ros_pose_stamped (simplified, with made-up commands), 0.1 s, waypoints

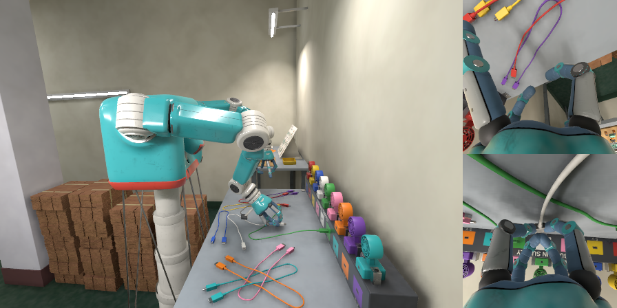R 443 -40 27, 69 -12 -71, 58 69 44, 6, tips 0 -15 119, 16 0 121, 0 5 114, -4 0 114. L 426 306 119, 0 0 -100, -99 -14 0, 26, tips 0 20 111, 96 0 108, 0 -20 111, -96 0 109. Base. Camera 318 -886 465, -6 98 -19, 100 5 -5
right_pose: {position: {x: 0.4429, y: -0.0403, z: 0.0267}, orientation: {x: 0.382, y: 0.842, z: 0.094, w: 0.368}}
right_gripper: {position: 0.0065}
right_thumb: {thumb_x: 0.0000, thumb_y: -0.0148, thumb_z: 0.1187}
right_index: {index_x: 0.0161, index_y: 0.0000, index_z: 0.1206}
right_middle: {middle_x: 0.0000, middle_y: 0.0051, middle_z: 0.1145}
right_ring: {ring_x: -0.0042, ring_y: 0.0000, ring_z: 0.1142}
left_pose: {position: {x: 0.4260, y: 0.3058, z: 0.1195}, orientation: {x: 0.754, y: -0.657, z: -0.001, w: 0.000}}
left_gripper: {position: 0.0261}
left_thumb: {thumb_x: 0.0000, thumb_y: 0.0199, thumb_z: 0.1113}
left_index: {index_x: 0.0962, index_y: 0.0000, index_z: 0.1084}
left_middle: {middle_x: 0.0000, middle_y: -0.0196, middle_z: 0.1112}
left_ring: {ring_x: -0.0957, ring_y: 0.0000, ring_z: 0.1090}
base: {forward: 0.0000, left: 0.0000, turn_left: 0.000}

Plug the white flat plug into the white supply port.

right_pose: {position: {x: 0.4432, y: -0.0400, z: 0.0515}, orientation: {x: 0.383, y: 0.842, z: 0.094, w: 0.367}}
right_gripper: {position: 0.0000}
right_thumb: {thumb_x: 0.0000, thumb_y: -0.0052, thumb_z: 0.1145}
right_index: {index_x: -0.0059, index_y: 0.0000, index_z: 0.1068}
right_middle: {middle_x: 0.0000, middle_y: -0.0023, middle_z: 0.1102}
right_ring: {ring_x: 0.0022, ring_y: 0.0000, ring_z: 0.1109}
left_pose: {position: {x: 0.4260, y: 0.3058, z: 0.1202}, orientation: {x: 0.753, y: -0.658, z: -0.001, w: -0.002}}
left_thumb: {thumb_x: 0.0000, thumb_y: 0.0189, thumb_z: 0.1112}
left_index: {index_x: 0.0963, index_y: 0.0000, index_z: 0.1083}
left_middle: {middle_x: 0.0000, middle_y: -0.0203, middle_z: 0.1109}
left_ring: {ring_x: -0.0963, ring_y: 0.0000, ring_z: 0.1089}
base: {forward: -0.0004, left: 0.0000, turn_left: 0.000}
